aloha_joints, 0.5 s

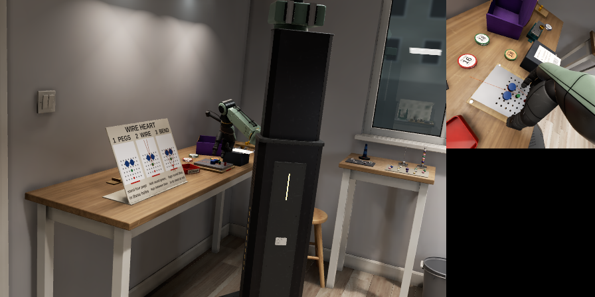R joints -38 -4 120 -17 -103 68, 409 217 83, -18 26 -95, 81 -50 -30, 59, tips 19 2 149, 19 109 150, 8 52 90, -13 48 80. Torso joints 764. Base. Camera -1837 470 581, 97 -12 -20, -10 -99 9
[-0.664, -0.076, 2.100, -0.297, -1.793, 1.179, 0.52, 0.019, 0.002, 0.149, 0.019, 0.109, 0.150, 0.008, 0.052, 0.090, -0.013, 0.048, 0.080, 0.764, 0.000, 0.000, 0.000]

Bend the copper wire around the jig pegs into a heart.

[-0.778, 0.061, 1.948, -0.323, -1.810, 1.284, 0.51, 0.019, 0.003, 0.149, 0.019, 0.109, 0.150, 0.007, 0.053, 0.089, -0.013, 0.048, 0.079, 0.764, 0.000, 0.000, 0.000]
